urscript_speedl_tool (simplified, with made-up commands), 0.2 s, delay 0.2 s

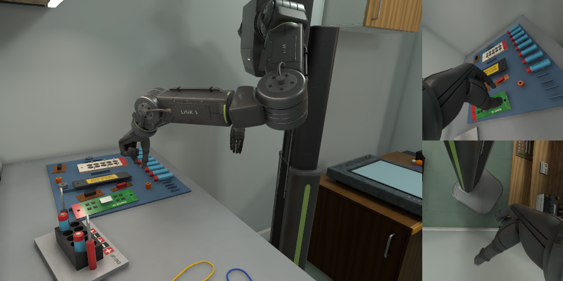R 147 421 1276, 2 80 60, -6 60 -80, 81, tips 13 -10 103, 18 89 104, 3 90 105, -11 90 102, -24 88 86. L -188 308 735, 4 100 2, 77 -1 -64, 13, tips 13 -22 105, 13 -57 105, 5 -37 62, -8 -33 56, -18 -33 50. Base. Camera 1285, 1 31 95, 100 -3 0

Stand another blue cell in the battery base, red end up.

right: speedl(in_tool([0.000, 0.000, 0.000, 0.00, 0.00, 0.00]), a=5)
right: rq_move(0)
right: set_thumb([0.000, 0.000, 0.000])
right: set_index([0.000, 0.000, 0.000])
right: set_middle([0.000, 0.000, 0.000])
right: set_ring([0.000, 0.000, 0.000])
right: set_little([0.000, 0.000, 0.000])
left: speedl(in_tool([0.094, -0.079, 0.075, -0.10, 0.58, 0.35]), a=5)
left: rq_move(217)
left: set_thumb([0.000, 0.000, 0.000])
left: set_index([0.000, 0.000, 0.000])
left: set_middle([0.000, 0.000, 0.000])
left: set_ring([0.000, 0.000, 0.000])
left: set_little([0.000, 0.000, 0.000])
set_base([0.000, 0.000, 0.00])
